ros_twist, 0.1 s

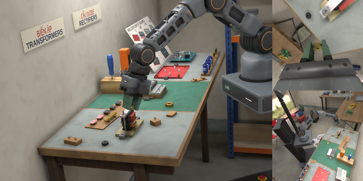R 665 139 144, 35 8 -93, -87 -34 -36, 26. Base. Camera 948 1360 644, -23 -91 -33, -95 28 -10

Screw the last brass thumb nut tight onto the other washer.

twist: {linear: {x: 0.020, y: -0.086, z: 0.009}, angular: {x: -0.48, y: 0.21, z: 1.12}}
gripper: {position: 0.018}
cmd_vel: {linear: {x: 0.000, y: 0.000}, angular: {z: 0.00}}
